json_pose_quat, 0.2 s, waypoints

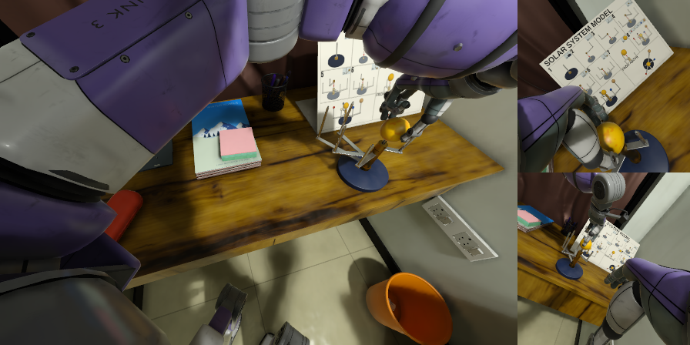R 399 -337 201, 21 15 -97, 79 56 26, 96, tips 15 -12 123, 21 106 124, 4 106 125, -13 107 122. L 586 -68 169, 1 0 -100, -83 -56 0, 52, tips 15 -13 124, 24 -80 125, 6 -80 125, -10 -40 65. Base. Head 30 55. Camera 182 36 418, 50 29 -82, 50 -87 0
{"right": {"position": [0.399, -0.337, 0.201], "rotation": [0.061, 0.457, 0.880, 0.116], "gripper": 0.096, "thumb": [0.015, -0.012, 0.123], "index": [0.021, 0.106, 0.124], "middle": [0.004, 0.106, 0.125], "ring": [-0.013, 0.107, 0.122]}, "left": {"position": [0.586, -0.068, 0.169], "rotation": [0.001, 0.884, -0.467, 0.004], "gripper": 0.052, "thumb": [0.015, -0.013, 0.124], "index": [0.024, -0.080, 0.125], "middle": [0.006, -0.080, 0.125], "ring": [-0.010, -0.040, 0.065]}, "base": [0.000, 0.000, 0.000], "head": [0.524, 0.959]}

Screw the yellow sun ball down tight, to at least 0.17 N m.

{"right": {"position": [0.400, -0.336, 0.201]}, "left": {"position": [0.585, -0.070, 0.168], "rotation": [-0.002, 0.957, -0.290, 0.000], "gripper": 0.046, "thumb": [0.015, -0.018, 0.124], "index": [0.024, -0.075, 0.125], "middle": [0.006, -0.075, 0.125]}, "head": [0.517, 0.959]}
